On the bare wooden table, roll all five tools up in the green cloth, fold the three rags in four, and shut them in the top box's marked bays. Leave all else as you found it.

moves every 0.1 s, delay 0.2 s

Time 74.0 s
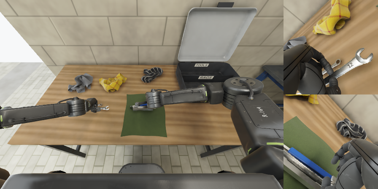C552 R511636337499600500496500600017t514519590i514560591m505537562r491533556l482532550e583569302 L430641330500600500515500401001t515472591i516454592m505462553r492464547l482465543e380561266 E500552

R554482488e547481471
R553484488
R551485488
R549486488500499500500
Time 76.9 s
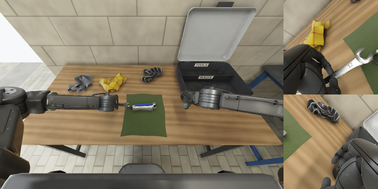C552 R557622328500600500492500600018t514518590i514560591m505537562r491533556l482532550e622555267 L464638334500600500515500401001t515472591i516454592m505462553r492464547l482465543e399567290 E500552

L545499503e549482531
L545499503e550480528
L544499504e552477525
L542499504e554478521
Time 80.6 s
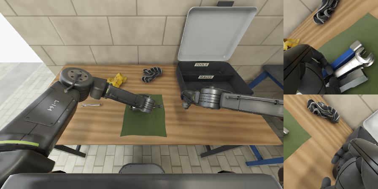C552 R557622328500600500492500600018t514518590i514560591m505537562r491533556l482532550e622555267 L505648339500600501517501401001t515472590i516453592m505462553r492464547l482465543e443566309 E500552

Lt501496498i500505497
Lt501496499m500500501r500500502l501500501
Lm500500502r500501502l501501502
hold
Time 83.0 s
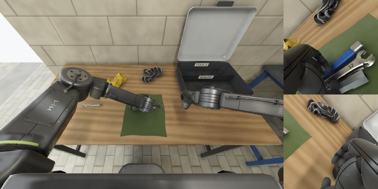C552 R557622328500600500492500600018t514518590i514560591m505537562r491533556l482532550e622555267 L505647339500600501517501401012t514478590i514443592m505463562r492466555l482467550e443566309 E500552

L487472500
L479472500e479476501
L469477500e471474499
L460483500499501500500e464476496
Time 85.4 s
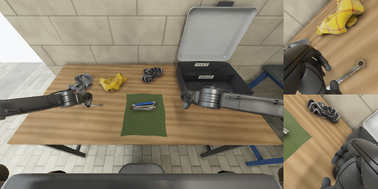C552 R557621328500600500492500600018t514518590i514560591m505537562r491533556l482532550e622555268 L416643341501600500505500400012t514478590i514443592m505463562r492466555l482467550e379556268 E500552

hold
hold
hold
hold
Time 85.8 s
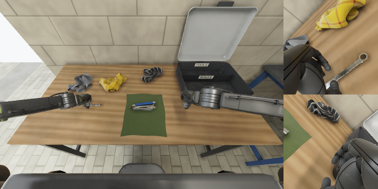C552 R557621328500600500492500600018t514518590i514560591m505537562r491533556l482532550e622555267 L414646341501600500505500400012t514478590i514443592m505463562r492466555l482467550e379558268 E500552

hold
hold
L501499500
hold
hold
L501499499
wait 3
L500502500
L499504500
L498508501
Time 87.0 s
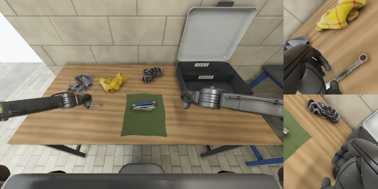C552 R557622328500600500492500600018t514518590i514560591m505537562r491533556l482532550e622555268 L415646341501600500505500400012t514478590i514443592m505463562r492466555l482467550e380558268 E500552

L498510502500501501500
L498512503
L498512503
L498510502
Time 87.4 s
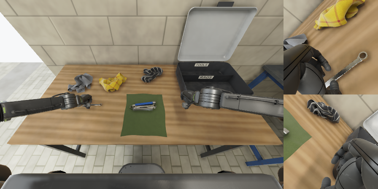C552 R557622328500600500492500600018t514518590i514560591m505537562r491533556l482532550e622555268 L414649342500600500505500400012t514478590i514443592m505463562r492466555l482467550e380559269 E500552

L498507501501501500500
L499504500
hold
hold
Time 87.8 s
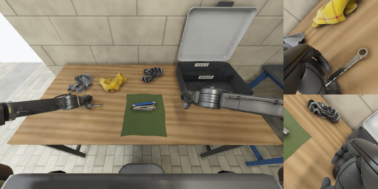C552 R557622328500600500492500600018t514518590i514560591m505537562r491533556l482532550e622555267 L413652343500600500504500400012t514478590i514443592m505463562r492466555l482467550e381561271 E500552

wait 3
L500500499
hold
L500501499
hold
L501501500
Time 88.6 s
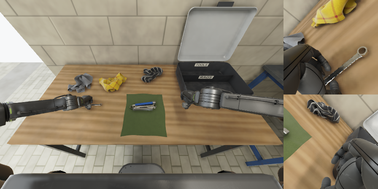C552 R557622328500600500492500600018t514518590i514560591m505537562r491533556l482532550e622555267 L413652343500600500504500400012t514478590i514443592m505463562r492466555l482467550e381561271 E500552

L501501499
L500501499
L500501499
hold
Li500501500
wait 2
Lt500495500i500504500
hold
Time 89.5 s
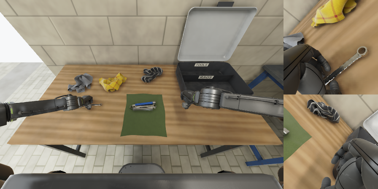C552 R557622328500600500492500600018t514518590i514560591m505537562r491533556l482532550e622555268 L413653343500600500504500400011t514478590i514444591m506463562r492466555l482467550e382562271 E500552

Li500504501
Li500504501
L500500499i500504500
Lt500499500i500505500
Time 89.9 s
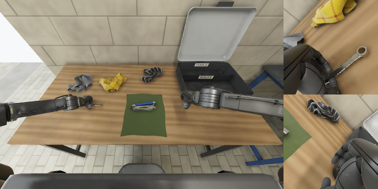C552 R557622328500600500492500600018t514518590i514560591m505537562r491533556l482532550e622555268 L413653343500600500504500400005t514473590i515448591m506463562r492466555l482467550e382562271 E500552

Lt500498500i500504500
Lt500497500i500504501
Lt500499499i500501499
Lt501497498i501503498m500500498r500500498l500500498
Lm500500497
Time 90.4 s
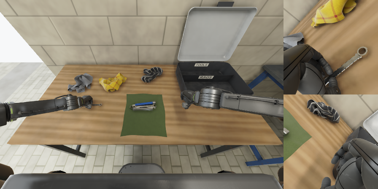C552 R557622328500600500492500600018t514518590i514560591m505537562r491533556l482532550e622555268 L413653343500600500504500400001t514472591i515453592m506463562r492466555l482467550e381562271 E500552

Lt501496499i501504499r500500497l501500498
Lm500500497l501500498
Lr500500498
Lm500500497r500500498l500500498
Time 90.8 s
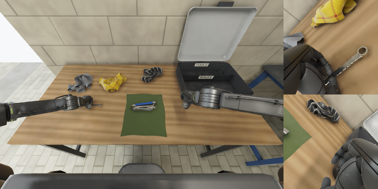C552 R557622328500600500492500600018t514518590i514560591m505537562r491533556l482532550e622555268 L413653343500600500504500400001t515472590i516453591m506463559r492466553l482467548e382562271 E500552

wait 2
L500497499
L500494499i500504498m500500499r500499499l500499499
L500492499
L500490499
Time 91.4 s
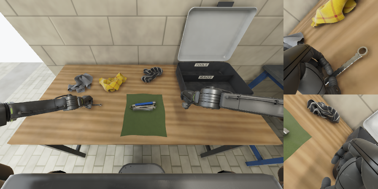C552 R557622328500600500492500600018t514518590i514560591m505537562r491533556l482532550e622555268 L413653343500600500504500400001t515471590i516453592m506463556r492466550l482467546e381562271 E500552

L500490499t500495498i501504498r499499499
L501490499
L501490499
L500490500
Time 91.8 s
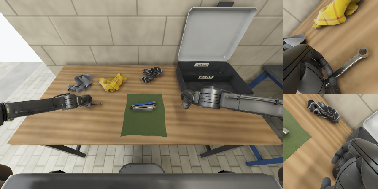C552 R557622328500600500492500600018t514518590i514560591m505537562r491533556l482532550e622555267 L413650343500600500504500400001t515472591i516453591m506463555r492465549l482466545e381560270 E500552

L500492500t501494497i501505498m500499499r500499499l500499499
hold
hold
Lm500500498r500499499l500500499
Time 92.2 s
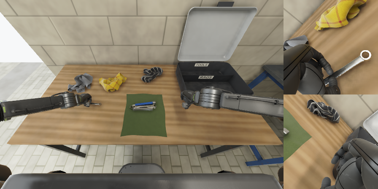C552 R557622328500600500492500600018t514518590i514560591m505537562r491533556l482532550e622555267 L413647343500600500504500400000t514471591i516454591m506463555r491465549l482466545e380559269 E500552

hold
hold
L506496498
L512492498
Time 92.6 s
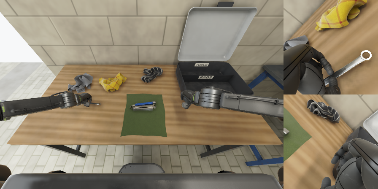C552 R557622328500600500492500600018t514518590i514560591m505537562r491533556l482532550e622555267 L413647343500600500504500400001t515472591i516454591m506462553r491464547l481465543e380559269 E500552

L521487497
L529484497
L534485496
L537488496e509497516
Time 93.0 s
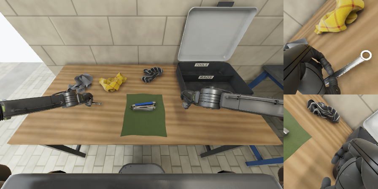C552 R557622328500600500492500600018t514518590i514560591m505537562r491533556l482532550e622555267 L417645343500600500504500400001t515472591i516454591m506462553r491463547l481465543e380558269 E500552

L539491496
L539492497
L540493496i500503499r500500499
L540493496
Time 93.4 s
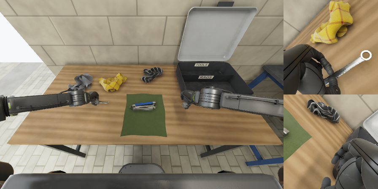C552 R557621328500600500492500600018t514518590i514560591m505537562r491533556l482532550e622555268 L429641342500600500504500400001t515472591i516454591m506462553r491463547l481465543e382558273 E500552

L541494496
L541495496
L541496496e522503525
L541496496
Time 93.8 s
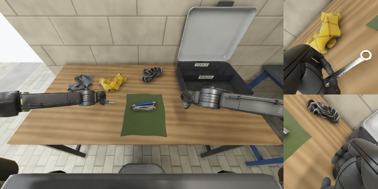C552 R557621328500600500492500600018t514518590i514560591m505537562r491533556l482532550e622555267 L442639341500600500504500400001t515472591i516454591m506462553r491464547l481465543e387559279 E500552

L541497496
L541497496
L541498497
L541499497e529507523
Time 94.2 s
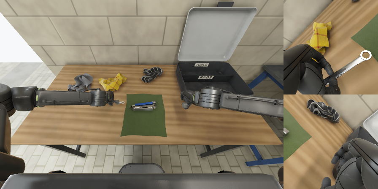C552 R557622328500600500492500600018t514518590i514560591m505537562r491533556l482532550e622555267 L455638340500600500504500400001t515472591i516454591m506462553r491464547l481465543e393560287 E500552

L541499497t501493496e531506523
L541499497e532505522
L542499497e534506521
L542500497
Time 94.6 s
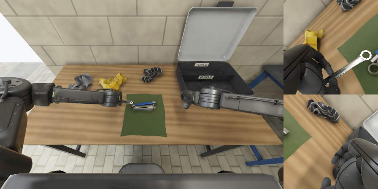C552 R557621328500600500492500600018t514518590i514560591m505537562r491533556l482532550e622555267 L468638340500600500504500400001t514471591i516454591m506462553r491464547l481465543e402562294 E500552

L542500497
L541501497
L541501497e537505515
L539501497e540496516
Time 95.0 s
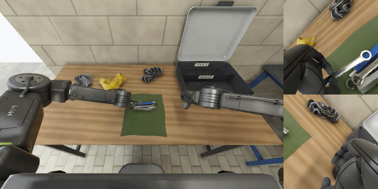C552 R557621328500600500492500600018t514518590i514560591m505537562r491533556l482532550e622555267 L482638339500600500504500400001t514471591i516454591m506462553r491464547l481465543e412564300 E500552

L537503497e542494515
L535505497500499500500e541494513
L528509497500498500500e535498509
L521510498e528500506
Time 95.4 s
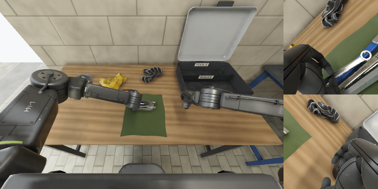C552 R557622328500600500492500600018t514518590i514560591m505537562r491533556l482532550e622555267 L495639339500600500504500400001t514471591i516454591m506462553r491464547l481465543e425565306 E500552

L511508498e517501503
L505504499500499499500
hold
hold
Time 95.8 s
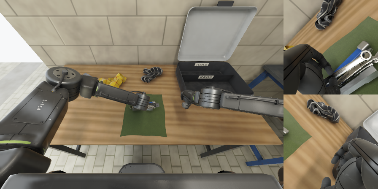C552 R557621328500600500492500600018t514518590i514560591m505537562r491533556l482532550e622555267 L501642338499600500506500400001t514471591i516454591m506462553r491464547l481465543e434564308 E500552

hold
hold
hold
L498499499
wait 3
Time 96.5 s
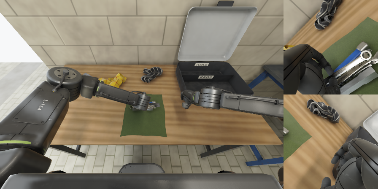C552 R557621328500600500492500600018t514518590i514560591m505537562r491533556l482532550e622555267 L502642338500600500506500400001t514471591i516454591m506462553r491464547l481465543e435564308 E500552

hold
L498501499500497500500
L497503500501493500500e509497502
L497504501501490501500e515495503
L497505502501490501500e512497502
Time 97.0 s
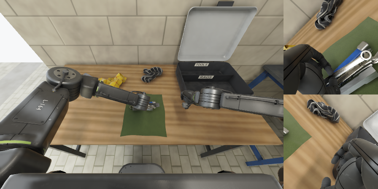C552 R557621328500600500492500600018t514518590i514560591m505537562r491533556l482532550e622555267 L501642338500600500507500400001t514471591i516454591m506462553r491464547l481465543e435564308 E500552

L498506501e509501501
L498507500e505504500
L499507499
L499507499
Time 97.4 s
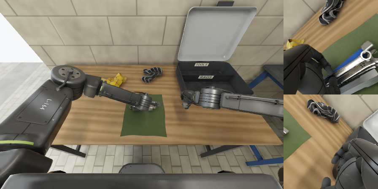C552 R557622328500600500492500600018t514518590i514560591m505537562r491533556l482532550e622555267 L501644339499600500517500401001t514471591i516454591m506462553r491464547l481465543e438564309 E500552

L500507499
L499507499
L499507499
L499507499
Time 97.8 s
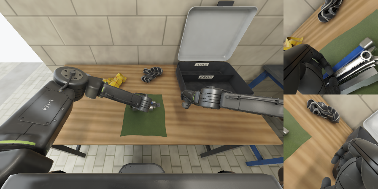C552 R557621328500600500492500600018t514518590i514560591m505537562r491533556l482532550e622555267 L501646339499600500517500402001t514471591i516454591m506462553r491464547l481465543e439565309 E500552

L499499499
Lt502497500m500500501r500500501
hold
hold
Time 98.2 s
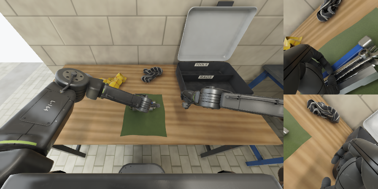C552 R557621328500600500492500600018t514518590i514560591m505537562r491533556l482532550e622555268 L501648339499600501517501402000t514469588i516452593m506462553r491464547l481465543e440566309 E500552

hold
hold
Lm500500501r500501501l501500501
hold
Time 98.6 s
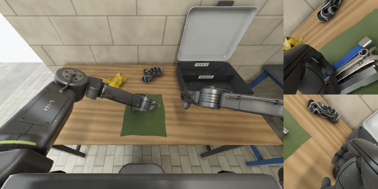C552 R557621328500600500492500600018t514518590i514560591m505537562r491533556l482532550e622555267 L501647339499600500517501402000t515470590i516452593m506462554r492464548l481465543e439566308 E500552

Lt500498499i500504498
L499499499t500499500i500501500m500500499r500499499l500500499
L499498499t500501500i500499500m500500499l499500499
Lt500502500i500498500
